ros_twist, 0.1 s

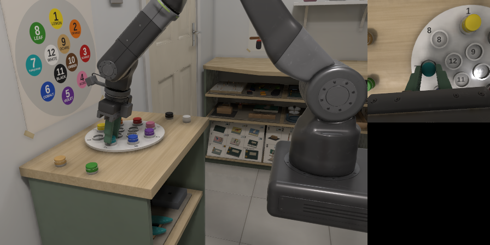R 623 12 35, 24 1 -97, 3 -100 0, 28. Base. Camera 136 750 383, 32 -89 -34, -94 -33 -3

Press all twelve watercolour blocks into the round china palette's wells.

twist: {linear: {x: 0.002, y: 0.000, z: 0.009}, angular: {x: 0.00, y: 0.00, z: 0.00}}
gripper: {position: 0.043}
cmd_vel: {linear: {x: 0.000, y: 0.000}, angular: {z: 0.00}}
